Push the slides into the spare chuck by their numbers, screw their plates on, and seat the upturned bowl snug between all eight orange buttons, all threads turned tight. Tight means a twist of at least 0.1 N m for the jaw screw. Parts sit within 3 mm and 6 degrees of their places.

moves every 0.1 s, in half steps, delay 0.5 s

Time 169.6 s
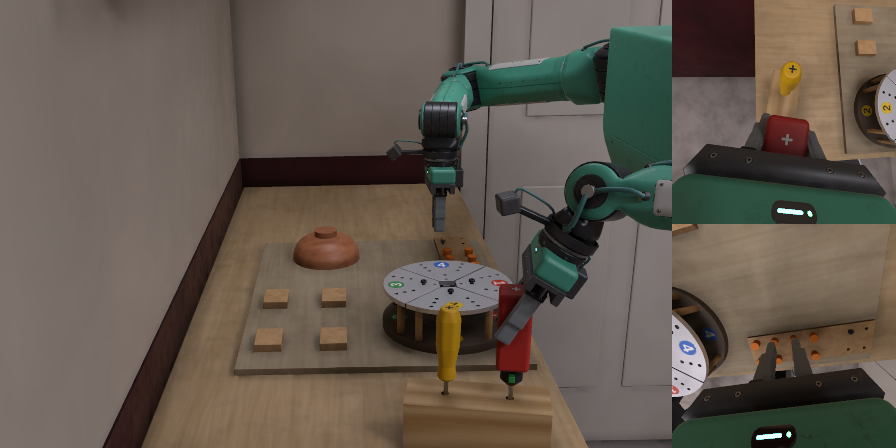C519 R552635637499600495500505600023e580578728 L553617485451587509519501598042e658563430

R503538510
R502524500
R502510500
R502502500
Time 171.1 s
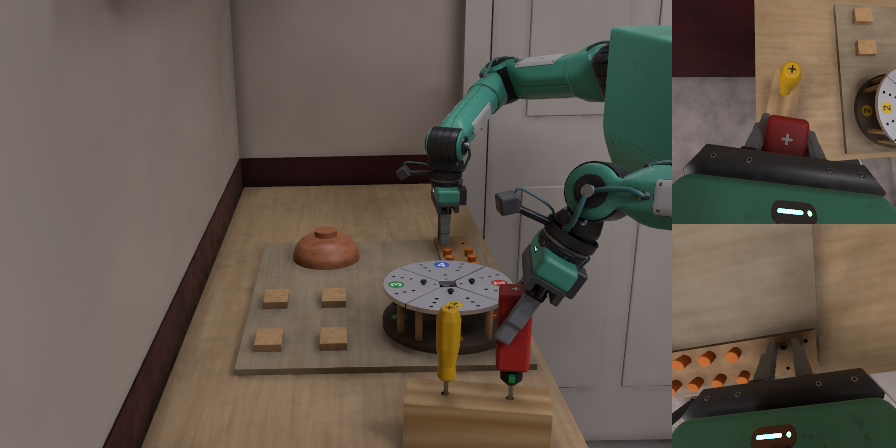C519 R558653665500600500500500600023e603578744 L553617485451587509519501598042e658563430

hold
hold
R502498502
hold
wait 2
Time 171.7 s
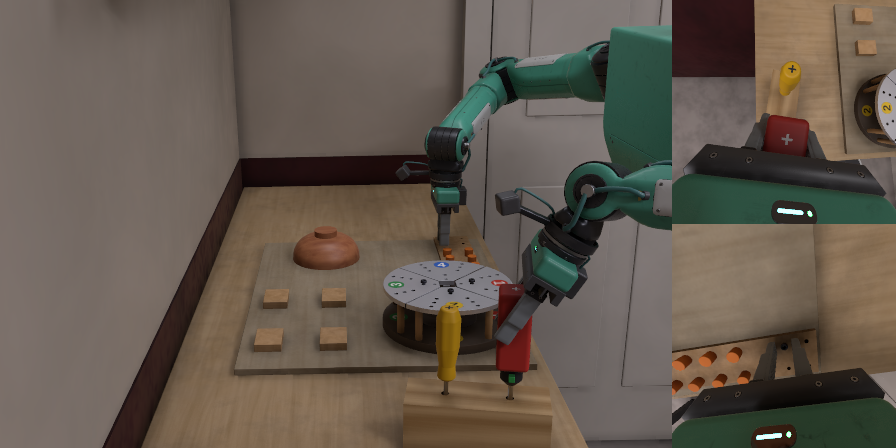C519 R558653665500600500500500600015e603578744 L553617485451587509519501598042e658563430

R502488502
R502476502e498488500
R502464500e498482502
R502454496
R499444474
R495436448
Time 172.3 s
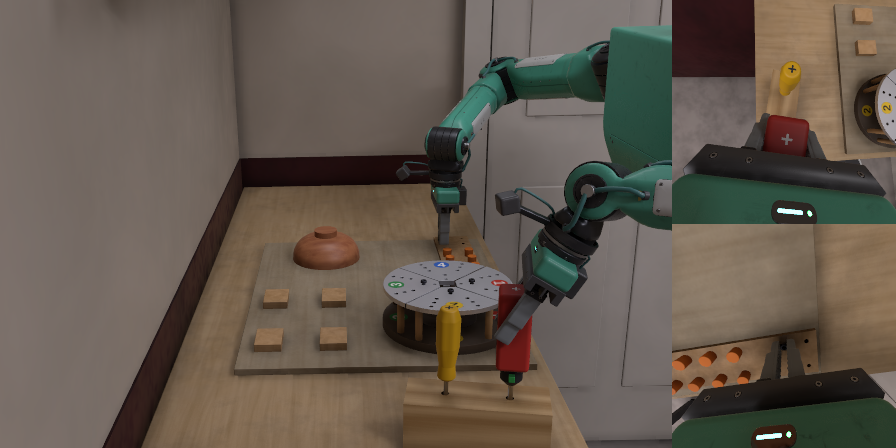C519 R558653665500600500500500600010e603578744 L553617485451587509519501598042e658563430

R492444414
R488460390
R486470379e387514416
R486474377e393512405
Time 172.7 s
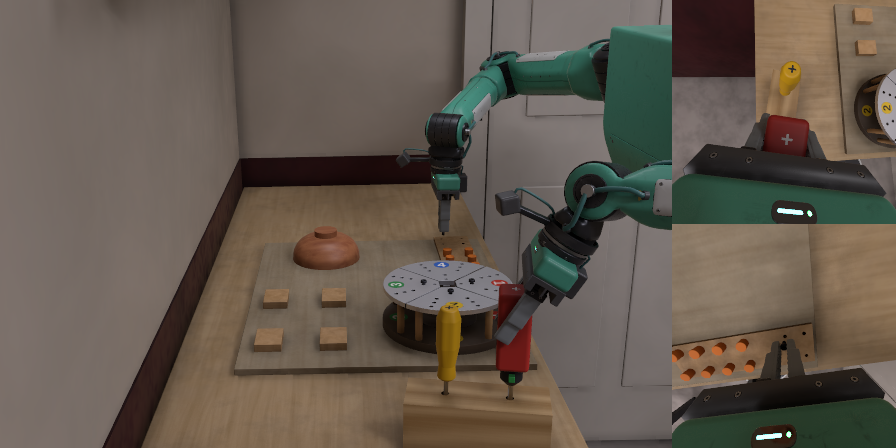C519 R558644664500600500500500600010e603574744 L553617485451587509519501598042e658563430

R488480378e400508393
R490482378e412510390
R488482376e422510384
R488482376498500500500e432504381
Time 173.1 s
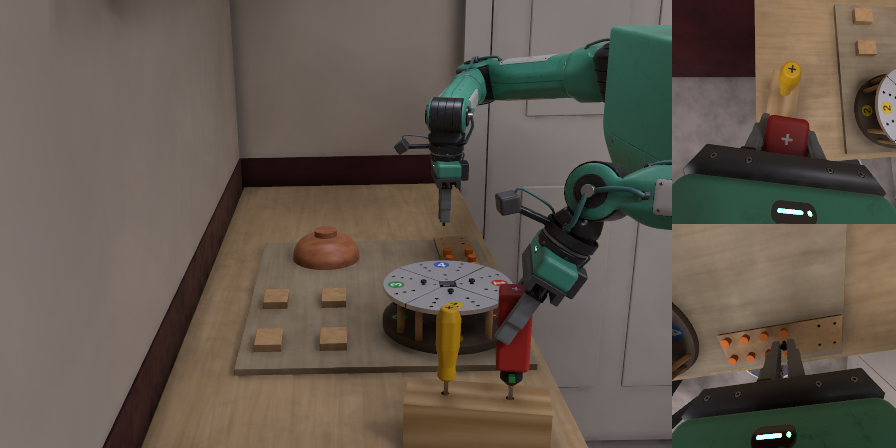C519 R555634644500600500500500600010e587576734 L553617485451587508518501598042e658563430

R488486380
R488488386
R489494404
R492502424
